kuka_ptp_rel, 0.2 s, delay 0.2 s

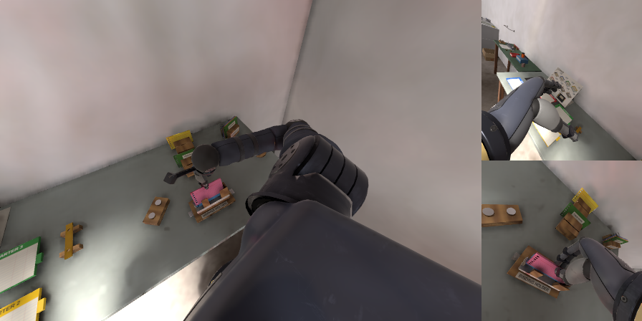R joints 23 59 -45 137 34 -97 83, 373 -248 949, -20 9 -98, 89 -40 -22, 0, tips 15 38 124, 24 52 125, 6 52 125, -10 43 56, -22 41 51. L joints 2 38 69 141 79 -92 66, 360 400 1288, 66 -62 -43, -73 -66 -17, 96, tips 15 12 123, 21 -106 124, 4 -106 125, -13 -107 122, -28 -104 102. Torso joints 786. Base. Head -57 52. Camera 91 -63 1491, 34 -52 -78, -84 -54 0

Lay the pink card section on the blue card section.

L: PTP_REL {A1 0.01, A2 0.02, A3 -0.06, A4 0.01, A5 -0.04, A6 0.02, A7 0.03}
